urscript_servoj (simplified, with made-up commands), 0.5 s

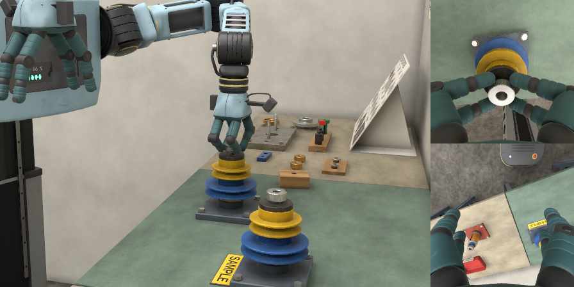R joints -14 133 39 122 -46 83 140, 355 -207 1173, 0 0 -100, 0 100 0, 112, tips 19 -66 131, 19 66 131, -19 66 131, -19 -66 131. L joints 115 64 -121 125 -86 77 -20, 388 237 985, 0 0 -100, 22 -98 0, 16, tips 19 16 108, 19 -16 109, -19 -16 108, -19 16 108. Torso joints 738. Base. Camera 1060 -793 1302, -55 80 -23, 82 57 1
right: servoj([-0.2489, 2.3132, 0.6863, 2.1338, -0.7954, 1.4401, 2.4373])
right: rq_move(0)
right: set_thumb([0.019, -0.066, 0.131])
right: set_index([0.019, 0.066, 0.131])
right: set_middle([-0.019, 0.066, 0.131])
right: set_ring([-0.019, -0.066, 0.131])
left: servoj([2.0124, 1.1238, -2.1201, 2.1881, -1.4973, 1.3430, -0.3489])
left: rq_move(219)
left: set_thumb([0.019, 0.016, 0.108])
left: set_index([0.019, -0.016, 0.109])
left: set_middle([-0.019, -0.016, 0.108])
left: set_ring([-0.019, 0.016, 0.108])
set_torso([0.738])
set_base([0.000, 0.000, 0.0000])

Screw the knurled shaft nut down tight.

left: servoj([2.0254, 1.1282, -2.1333, 2.1951, -1.5010, 1.3347, 1.0008])
left: rq_move(217)
left: set_index([0.019, -0.017, 0.109])
left: set_middle([-0.019, -0.017, 0.108])
left: set_ring([-0.019, 0.017, 0.108])
